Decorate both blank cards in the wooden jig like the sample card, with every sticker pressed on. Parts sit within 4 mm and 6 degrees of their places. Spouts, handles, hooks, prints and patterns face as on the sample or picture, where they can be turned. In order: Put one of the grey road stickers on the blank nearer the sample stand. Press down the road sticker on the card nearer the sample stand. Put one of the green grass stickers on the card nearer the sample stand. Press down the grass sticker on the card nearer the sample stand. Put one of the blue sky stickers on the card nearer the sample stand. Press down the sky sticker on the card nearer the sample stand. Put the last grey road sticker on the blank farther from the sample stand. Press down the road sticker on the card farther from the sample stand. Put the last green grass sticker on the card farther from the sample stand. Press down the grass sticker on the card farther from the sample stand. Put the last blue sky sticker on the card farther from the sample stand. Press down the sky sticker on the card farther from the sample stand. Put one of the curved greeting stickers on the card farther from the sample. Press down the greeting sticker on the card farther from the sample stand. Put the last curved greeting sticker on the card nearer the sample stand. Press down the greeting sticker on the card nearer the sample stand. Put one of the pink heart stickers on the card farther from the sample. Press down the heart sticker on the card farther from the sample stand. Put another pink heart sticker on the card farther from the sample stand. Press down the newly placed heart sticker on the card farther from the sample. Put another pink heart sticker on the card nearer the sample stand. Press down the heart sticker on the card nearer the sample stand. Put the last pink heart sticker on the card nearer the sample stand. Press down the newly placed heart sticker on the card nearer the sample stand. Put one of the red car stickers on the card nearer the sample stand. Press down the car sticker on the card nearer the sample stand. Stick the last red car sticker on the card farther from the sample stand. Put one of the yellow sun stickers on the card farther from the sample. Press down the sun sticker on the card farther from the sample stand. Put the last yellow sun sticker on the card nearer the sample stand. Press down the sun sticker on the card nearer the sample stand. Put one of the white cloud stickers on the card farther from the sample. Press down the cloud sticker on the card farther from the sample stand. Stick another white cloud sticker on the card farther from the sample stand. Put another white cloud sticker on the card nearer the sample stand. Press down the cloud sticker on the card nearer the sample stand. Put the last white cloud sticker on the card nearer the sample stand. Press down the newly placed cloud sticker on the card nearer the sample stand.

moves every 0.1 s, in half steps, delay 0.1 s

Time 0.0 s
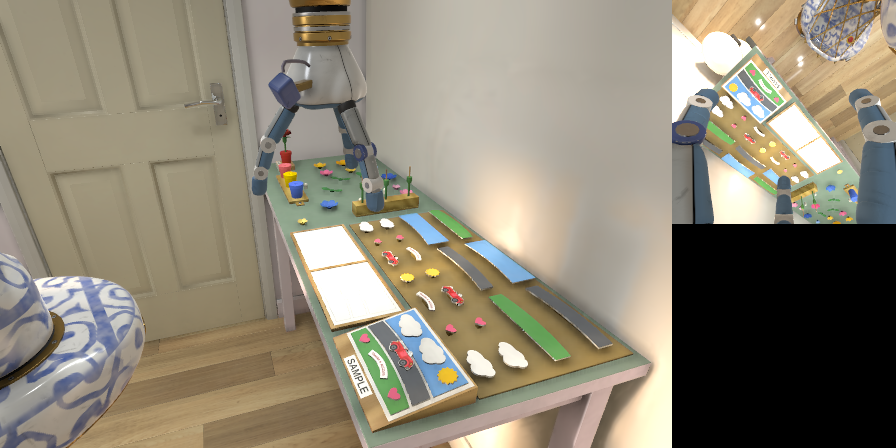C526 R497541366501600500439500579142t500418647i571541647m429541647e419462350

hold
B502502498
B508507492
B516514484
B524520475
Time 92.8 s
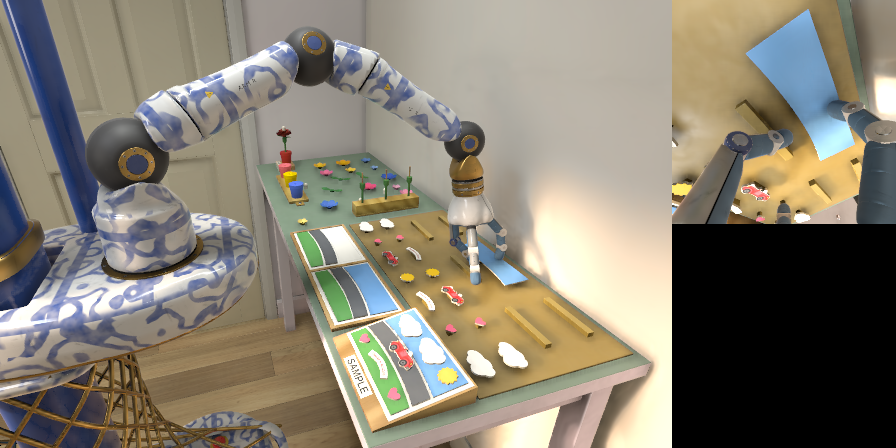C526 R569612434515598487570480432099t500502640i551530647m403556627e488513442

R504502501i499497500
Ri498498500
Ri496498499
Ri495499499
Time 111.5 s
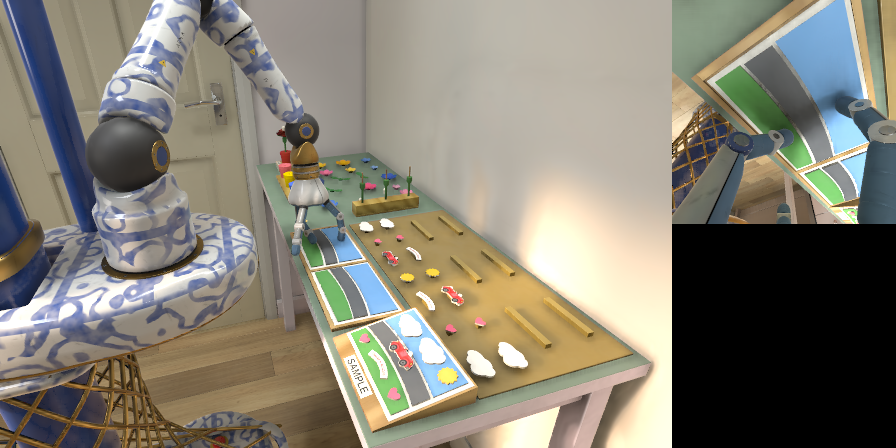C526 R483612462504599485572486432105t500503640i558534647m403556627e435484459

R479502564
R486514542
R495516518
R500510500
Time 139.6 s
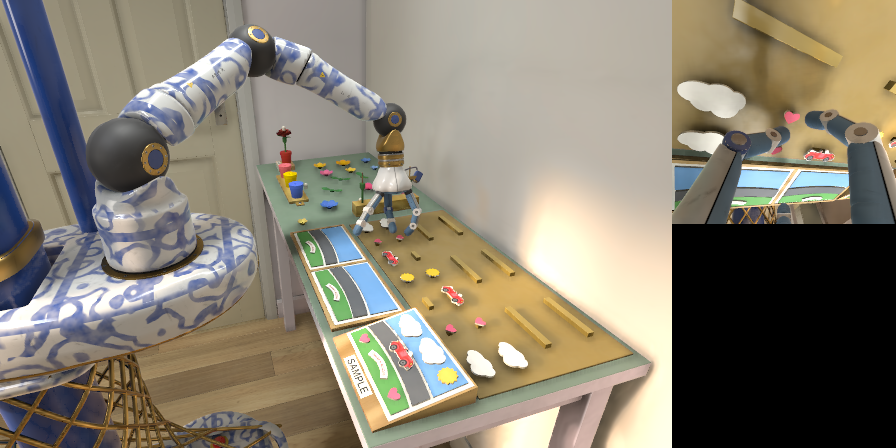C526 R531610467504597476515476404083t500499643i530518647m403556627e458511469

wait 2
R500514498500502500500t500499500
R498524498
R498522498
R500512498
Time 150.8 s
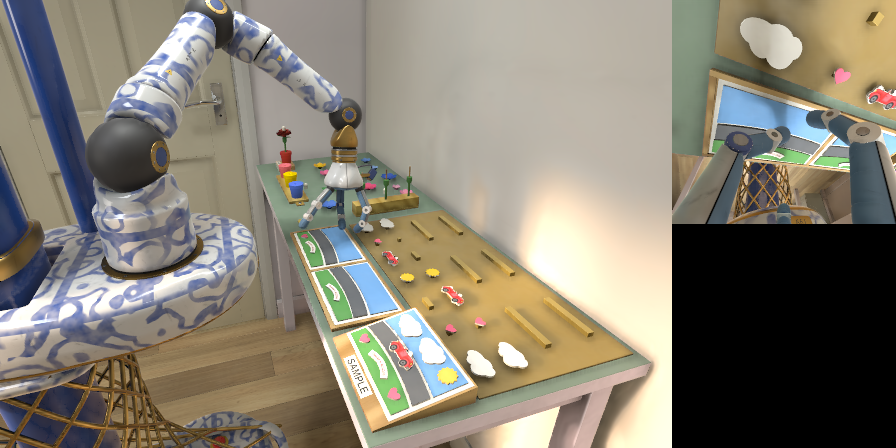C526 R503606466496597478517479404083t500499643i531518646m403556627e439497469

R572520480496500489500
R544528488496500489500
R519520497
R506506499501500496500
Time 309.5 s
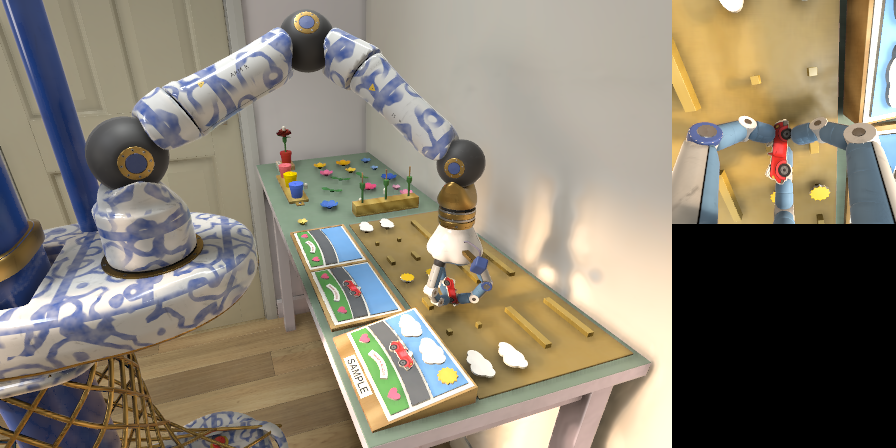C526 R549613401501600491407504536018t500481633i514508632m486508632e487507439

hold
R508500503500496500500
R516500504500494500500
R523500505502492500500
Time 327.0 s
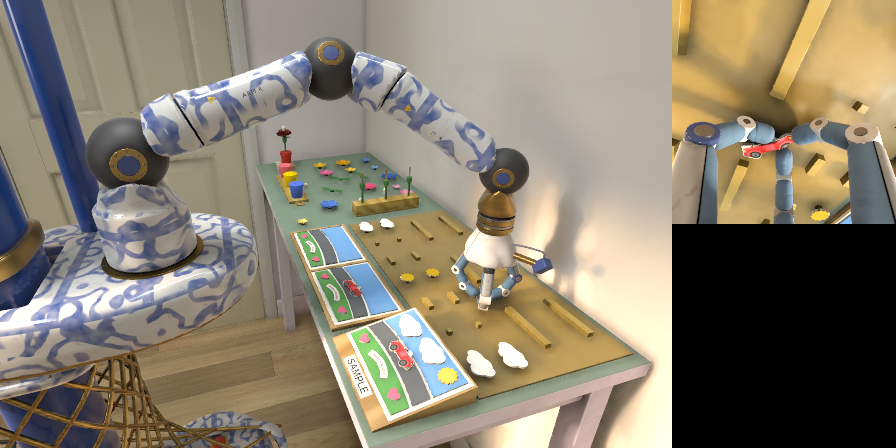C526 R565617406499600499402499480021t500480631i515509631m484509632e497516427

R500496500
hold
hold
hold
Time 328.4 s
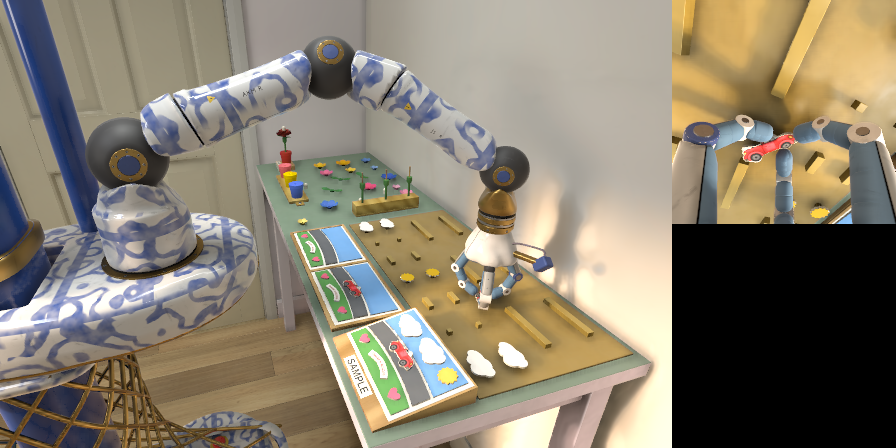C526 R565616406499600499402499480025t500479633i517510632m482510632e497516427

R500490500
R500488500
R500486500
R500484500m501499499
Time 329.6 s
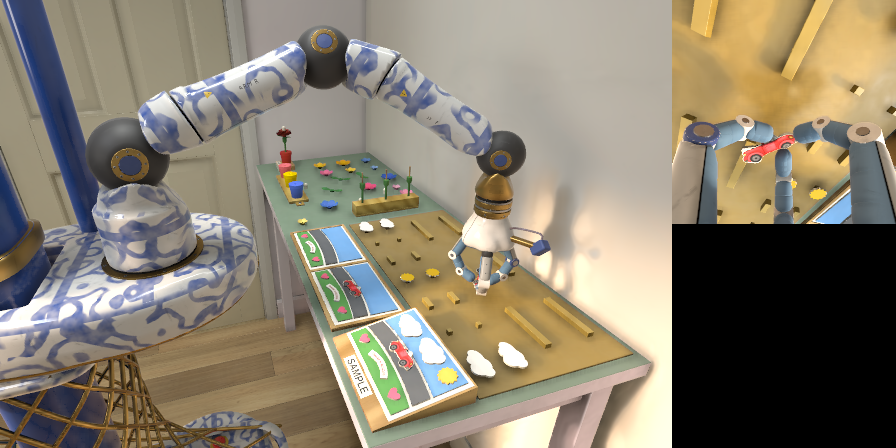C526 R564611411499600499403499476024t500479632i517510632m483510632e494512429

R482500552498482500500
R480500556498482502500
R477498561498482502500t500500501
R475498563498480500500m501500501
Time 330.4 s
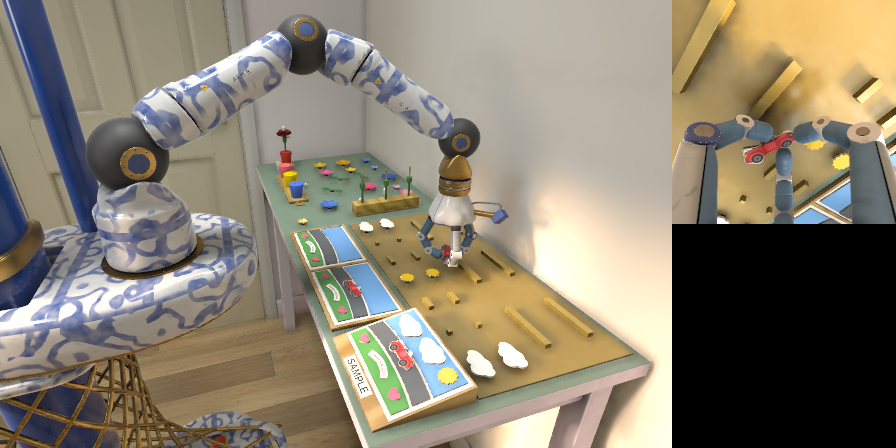C526 R554611435500600495413497451024t500479633i517510632m483510633e485508443

R462498555498478500500t500501499
R460500555498480500500
R456500552498480502500
R453500548496480501500
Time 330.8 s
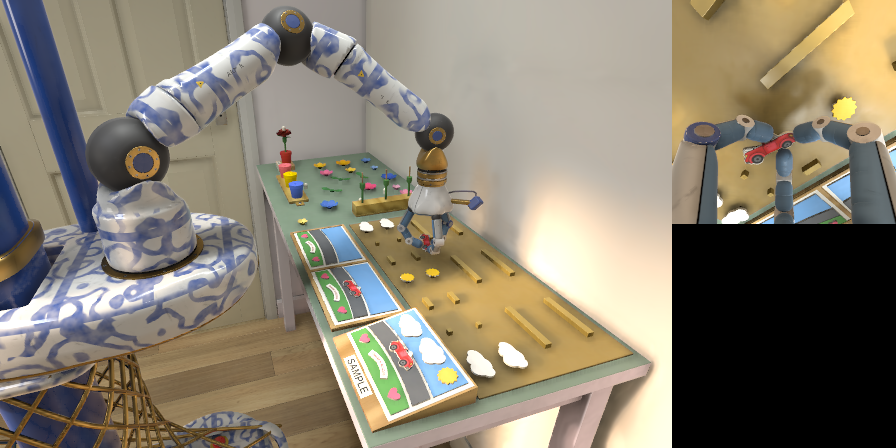C526 R546611446501600494421497438024t500479633i517510632m483510632e478504449

R449498545496480499500
R446498540498480500500
R442500534498480502500
R444500526498482502500
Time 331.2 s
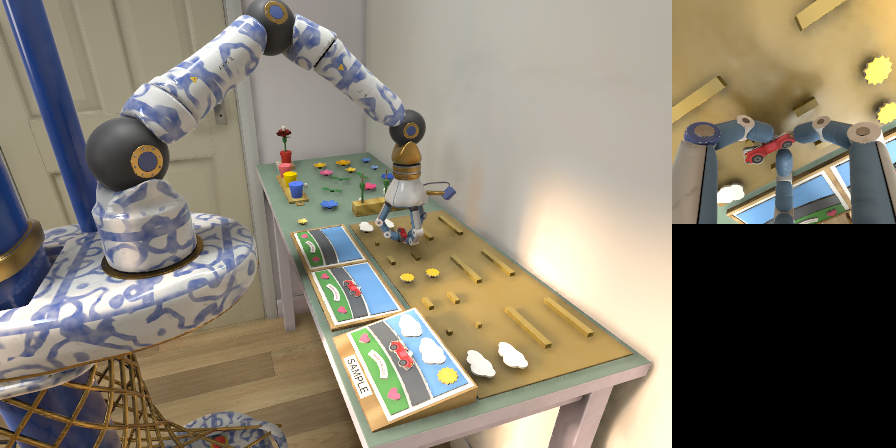C526 R535611455503600492431496428024t500479632i517510632m483510632e470500454

R444500520498484502500
R450498513498484500500
R456500510498486500500
R463500507498490502500
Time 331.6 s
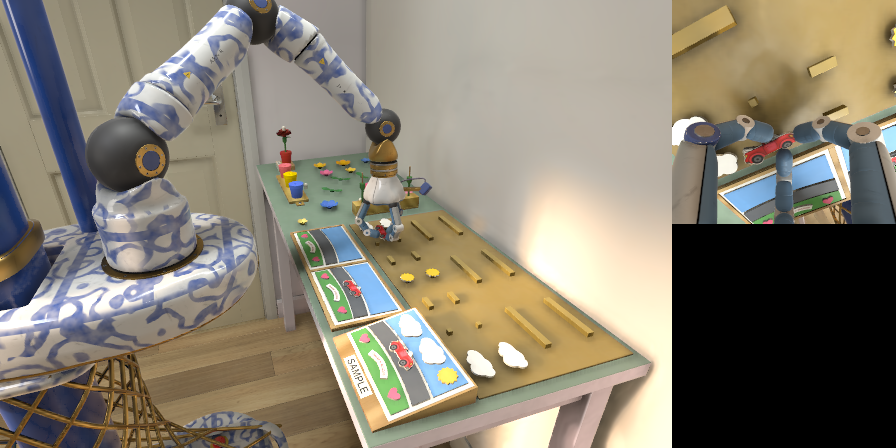C526 R524611459504599491441495420024t500479632i517510632m483510632e462495456

R473500502498492502500t500499500
R482498499
R492500499500498500500
R498500500
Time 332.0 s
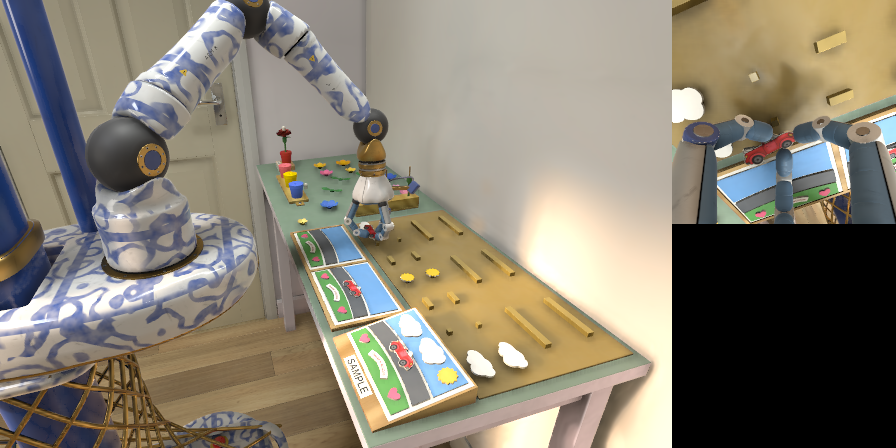C526 R519611460504599490445493417025t500478633i517510632m483510632e458493457

Rt500501500
hold
R498500500
R492500499m500499500
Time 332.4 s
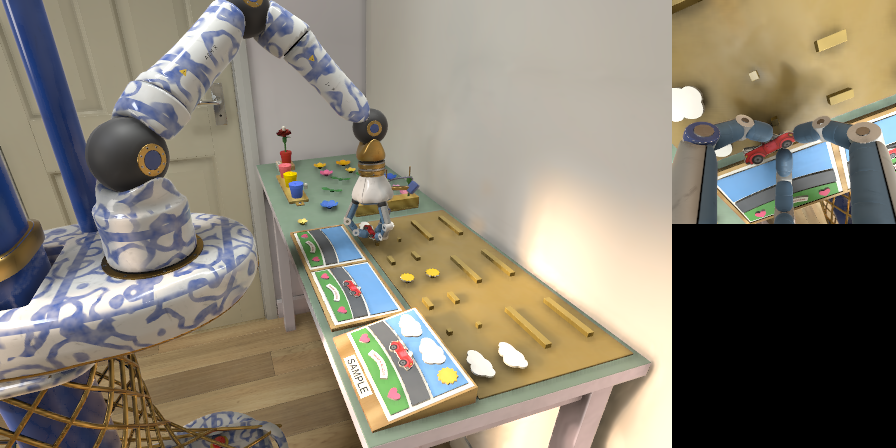C526 R519611460504599490445494417024t500479633i517510632m483510632e458493457

R482500499500502500500
R470498498
R460498496498502500500m500499499
R456498496498504500500
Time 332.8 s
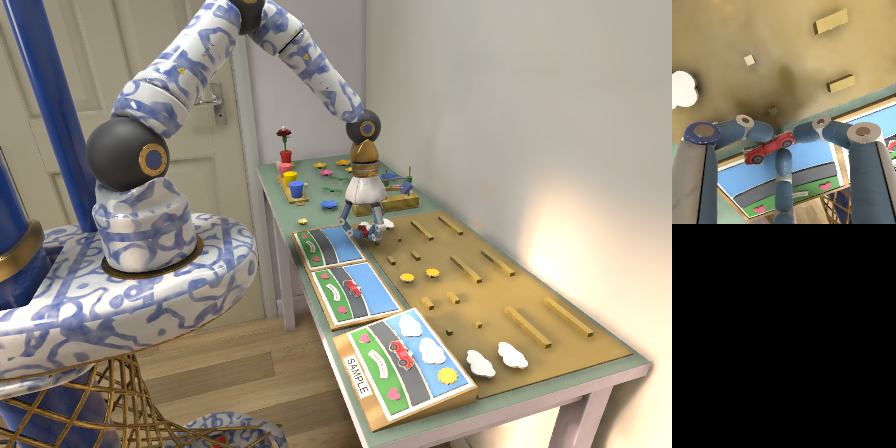C526 R514611460504599490444494417024t500479633i517510632m483510632e456491457

R454500495
R454500495
R452500495500502500500
R452500495498504500500m500501500
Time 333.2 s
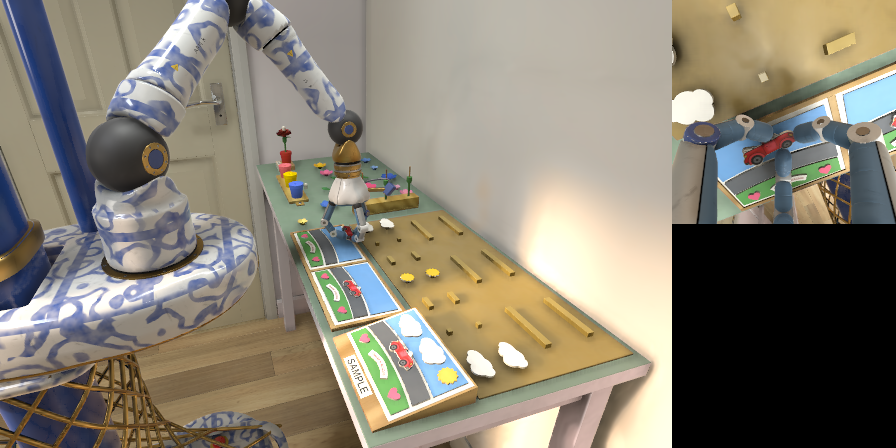C526 R505611459504599489443493418024t500479633i517510632m483509631e451488457

R454500493
R456502496
R460506496500502502500m500500501
R474512498
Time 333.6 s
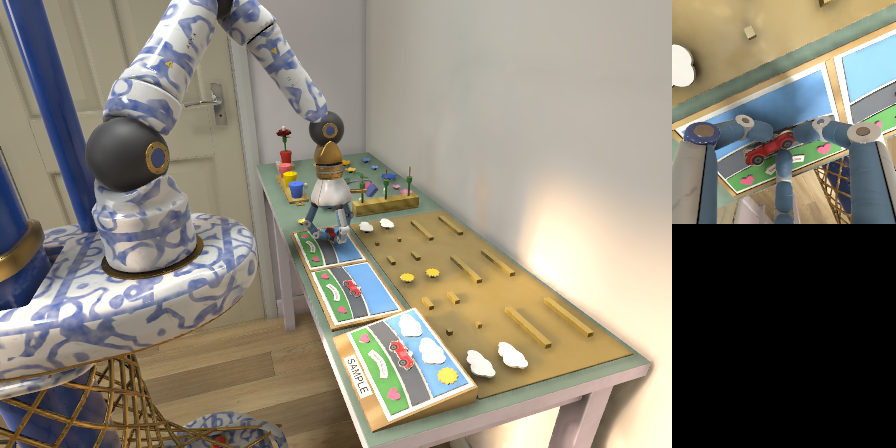C526 R495611458504599488441493420025t500479633i517510632m482510631e445485457

R488514498500502500500
R496510499
hold
hold
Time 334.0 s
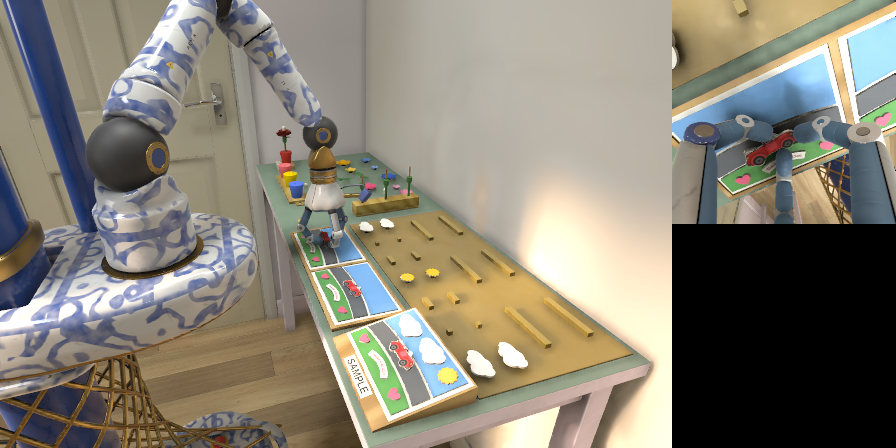C526 R492614457504599488440493420025t500479633i517510632m482510632e444485457

Rm501499499
R500500500498502500500
R502502500494502499500t500501499
R502502500488502496500
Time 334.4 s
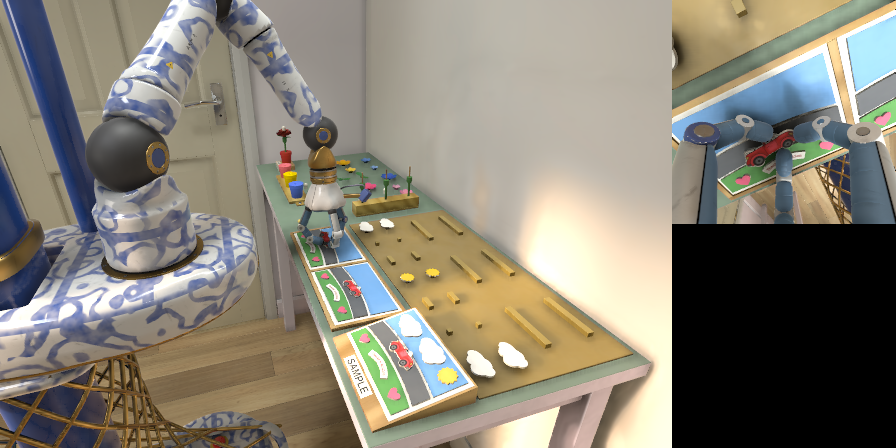C526 R492614457504599487439492421024t500479633i517510632m483510632e444485458

R502502502488502496500
R500504502490500497500
R500504500494500497500
hold
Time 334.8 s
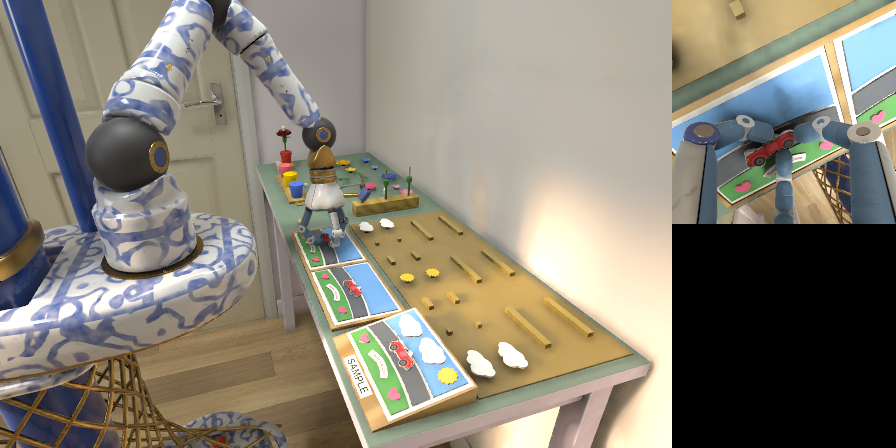C526 R493615457506598480439488422024t500479632i517510632m483510632e440489462

Rt500500501m500499500
hold
R500500500
hold
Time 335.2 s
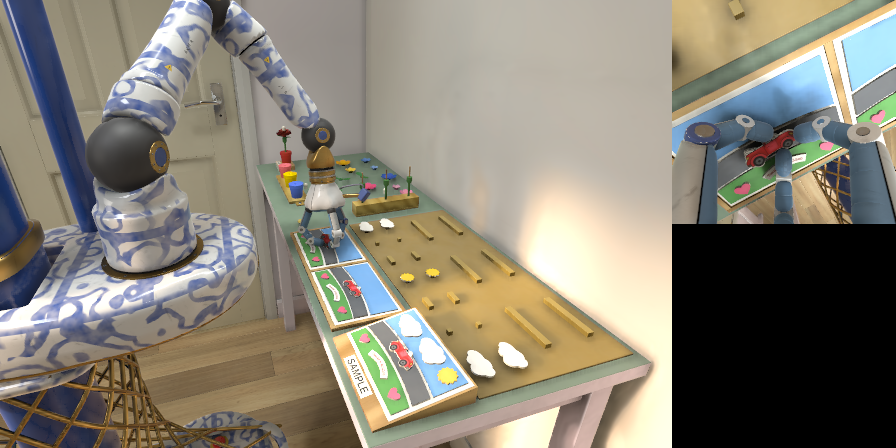C526 R493615457506598479438487422024t500479633i517510632m483510632e439490463

hold
R500502500
R500504500
Rt500500499
Rm501500500
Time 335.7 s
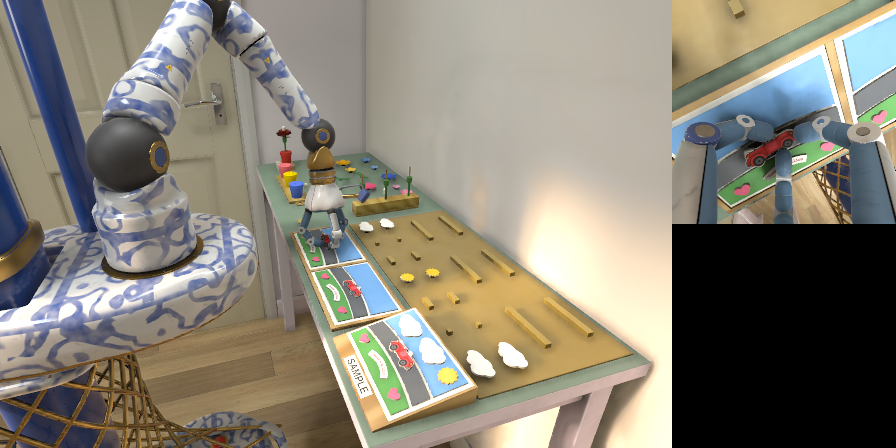C526 R493615457506598479438488422024t500479633i517510632m483510632e439490463

hold
hold
hold
Rt500495500i505503500m495503500
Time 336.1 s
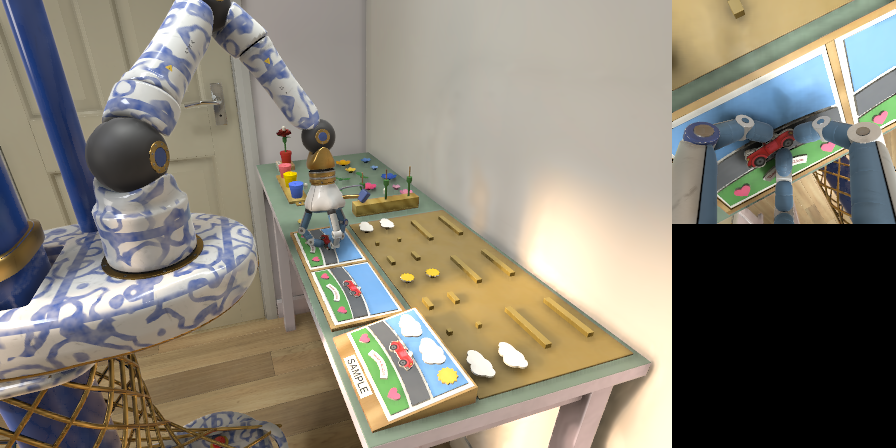C526 R493615458506598479438488422024t500479632i517510632m483510632e439490463

Rt500494500m494503500
Rm494503500
Rt500499500m497501500
hold
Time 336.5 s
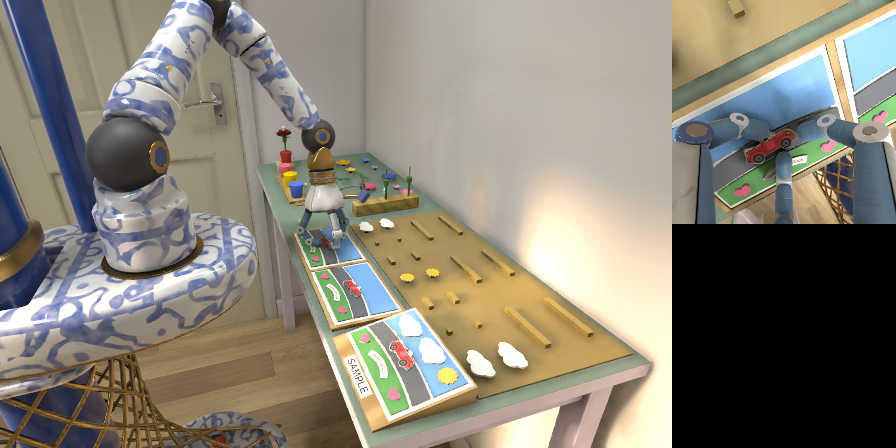C526 R493615457506598479438488422035t500474632i521512632m478512632e439490463

hold
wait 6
R490488497493502505500
R481478495486502510500
R472484496484504514500
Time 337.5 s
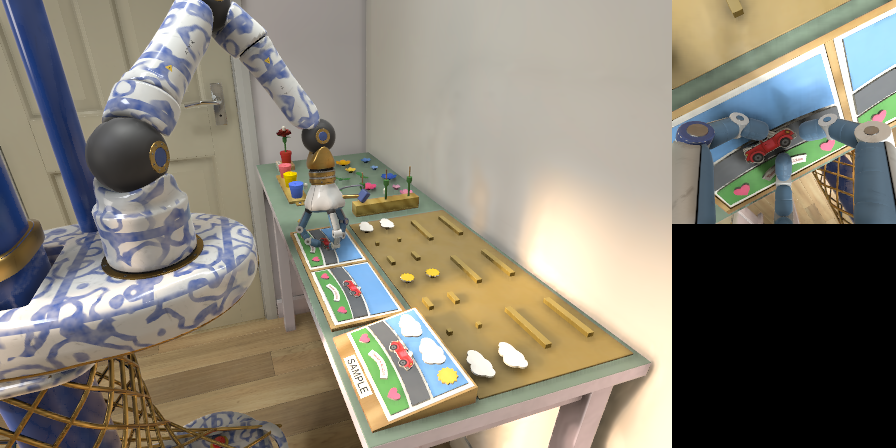C526 R492615457505597478438485423036t500474632i522513632m477513632e439490463

R467498493484504514500
R479508495489502508500i501500501m500500501
R492514499
hold
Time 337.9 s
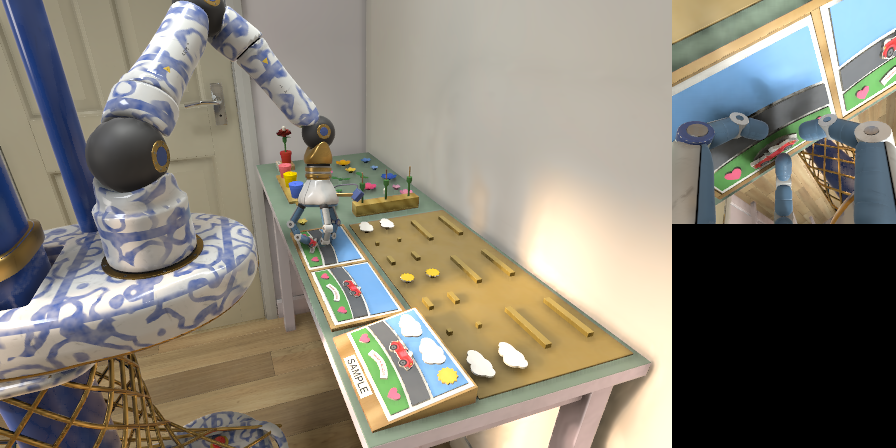C526 R486613456497595468438473426036t500474632i522513632m477513632e436493466

hold
R500502498
Rt500499501
hold
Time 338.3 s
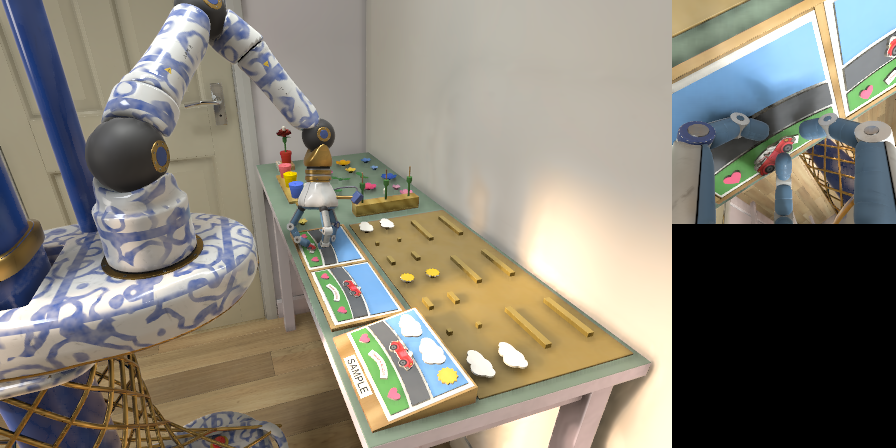C526 R486614456496595468438473426036t500475632i523513633m477513633e436493467

R500506500m501500500
R500508500
Rt500499502
hold
Rt500498503
Rt500497503
hold
R498502498t500496503m499500500
R498500498
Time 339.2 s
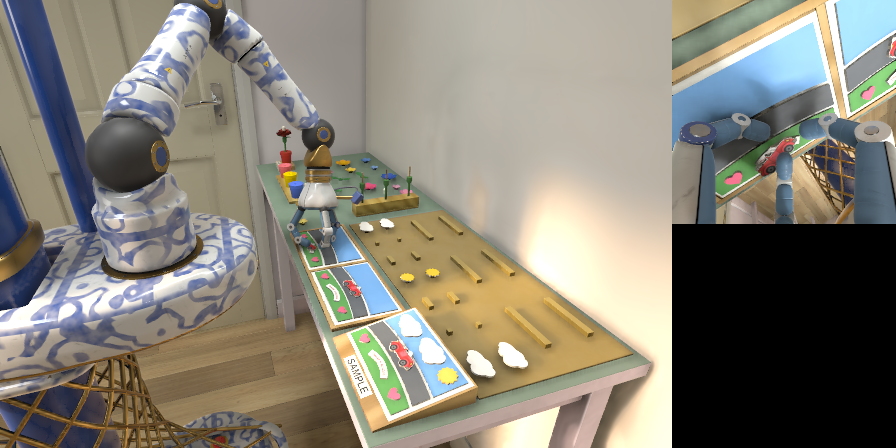C526 R486615456497595469438473426034t500476632i523513633m478513632e436493467

R500496498t500496503m499500500
R500494498
R500490500t500497502
R500488500t500498500
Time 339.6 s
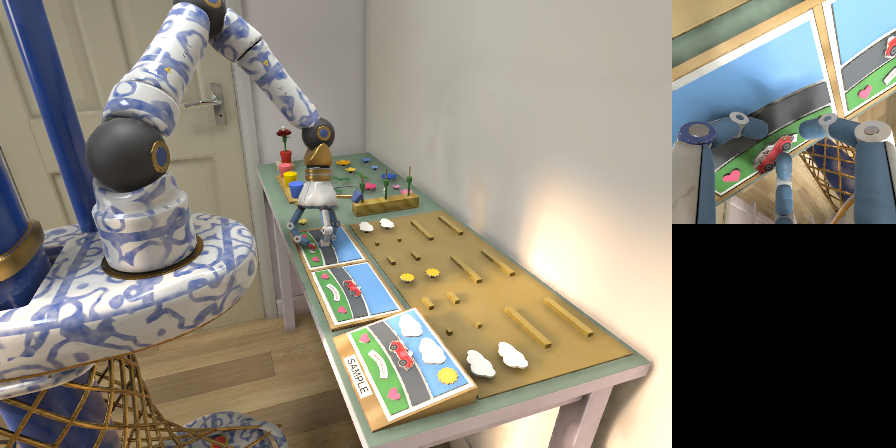C526 R486614456496595468438473426037t500473634i523513633m477513633e436493466

Rt500501499
Rt500502498
Rt500503498
hold
R500500500500498500500t500499500i502501500m498501500
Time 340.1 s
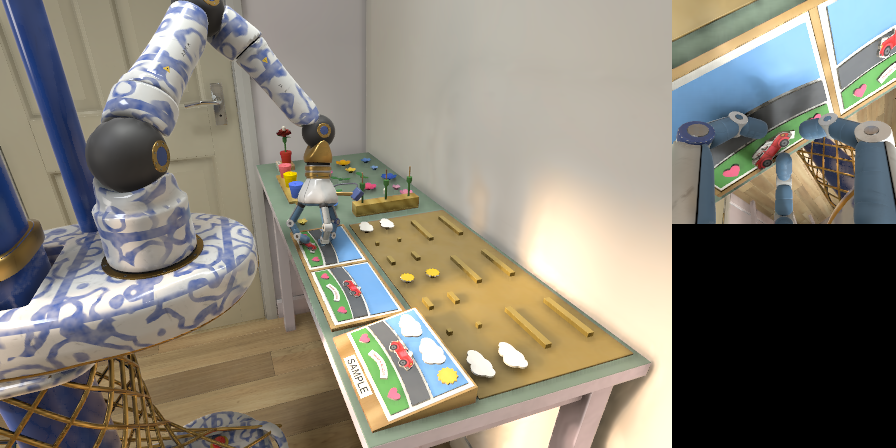C526 R486612456496595468438472426036t500474633i523513633m477513633e435492466

R496500501504486499500t500498500
R492498501511474496500
R488498500515466494500
R488500502517464494500
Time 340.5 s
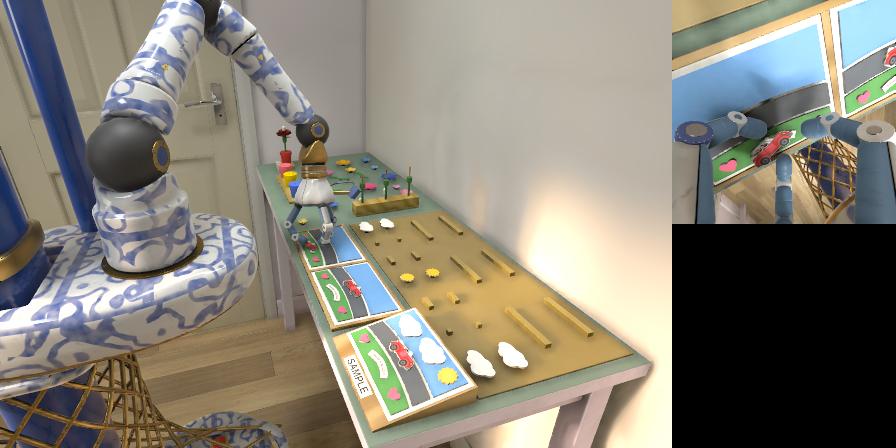C526 R485612456502596472448477418040t500472633i524514633m476514633e435490464

R488502502517466494500
R488502502515468494500
R492504501511476496500
R498504500507486497500
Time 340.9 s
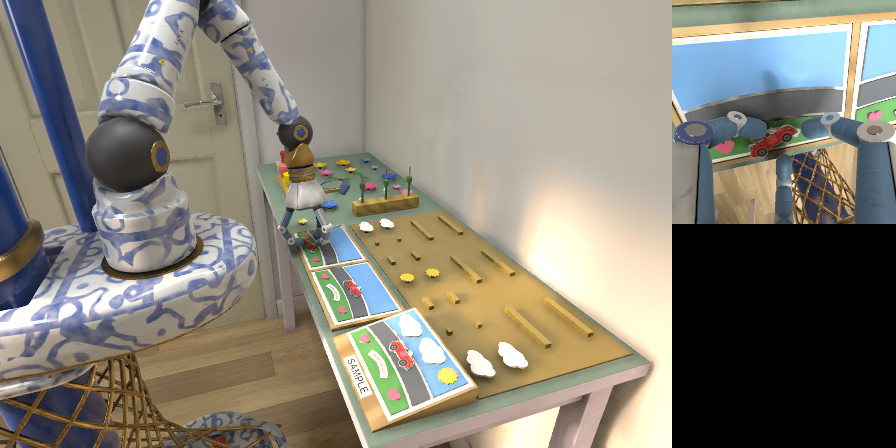C526 R483613457511598485469489406040t500472633i524514633m476514633e435482457

hold
hold
R498500500
hold
R500500500
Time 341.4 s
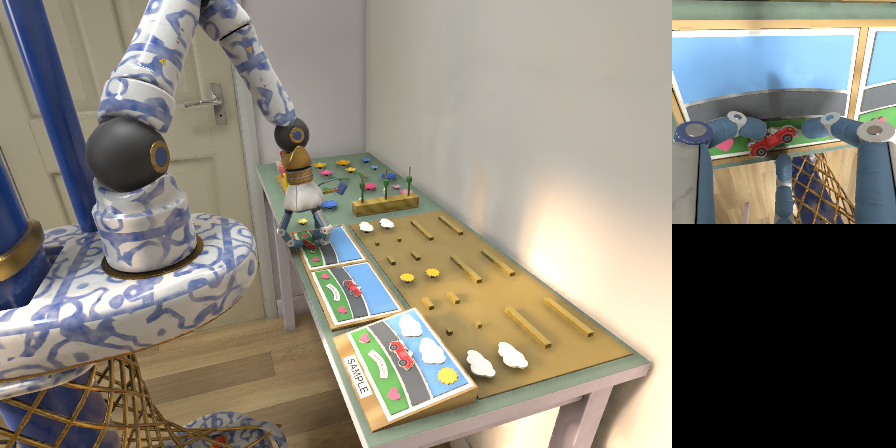C526 R483613457513598487472491404040t500472633i524514633m476514633e436481456

hold
R502502498
R503508496
R503510496502500502500
R500508498
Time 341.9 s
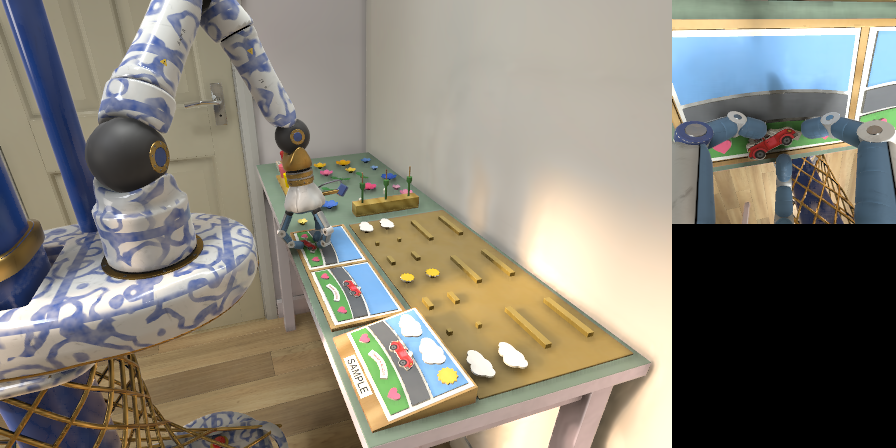C526 R483614457513598487472491404040t500472633i524514633m476514633e437481456

hold
hold
R500500500
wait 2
R500500500500500498500t500506500i495498500m504498500
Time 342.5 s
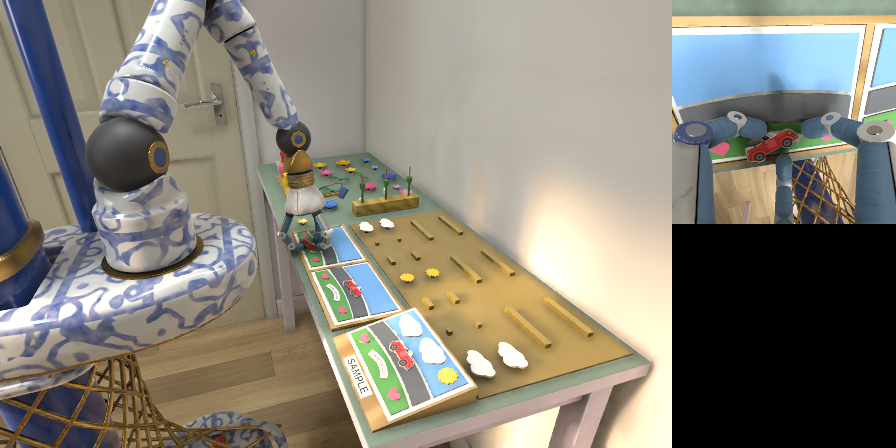C526 R483615457512599488472492404040t500472633i524514633m476514633e439482456

hold
Ri495498500m504498500
Rt500499499i499499499m501499499
Rt500501498i497498497m503498498
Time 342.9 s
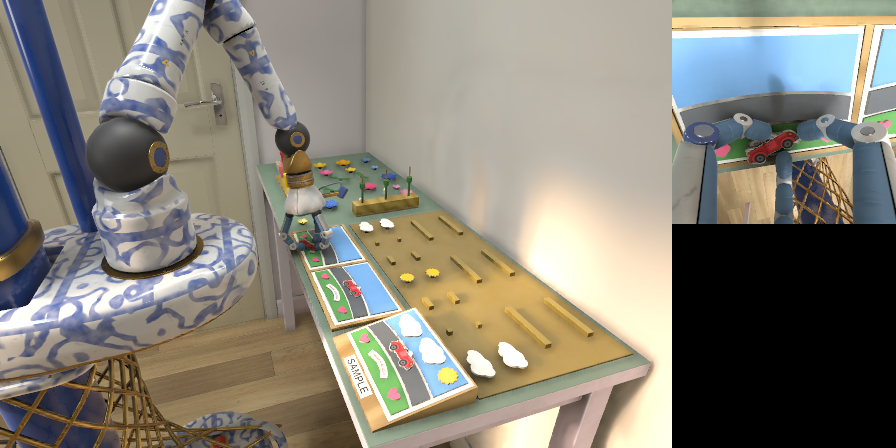C526 R483615457513598488472492404031t500477633i520512633m479512633e438482456

Rt500502499i496498498m504498498
hold
Ri499499500m502499500
Ri500499500
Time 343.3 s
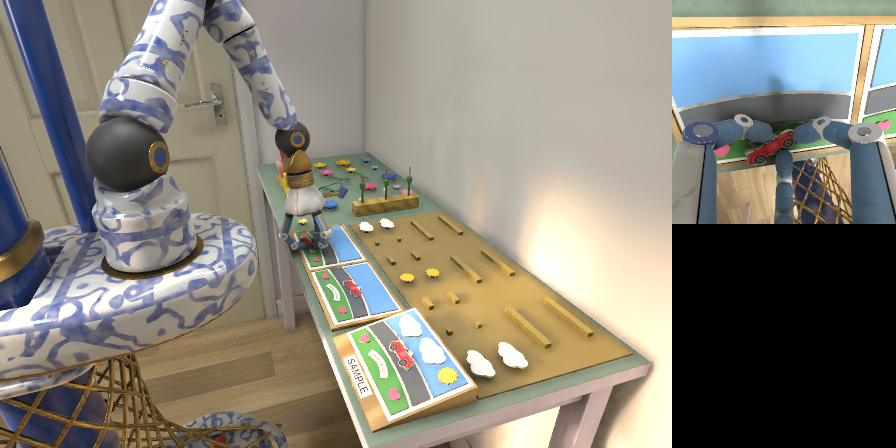C526 R483615457513598488472492404025t500478632i516510631m482511631e438482456

Rt500502499i500499500
Ri499500500m501499500
Ri499500500
Rt500501500
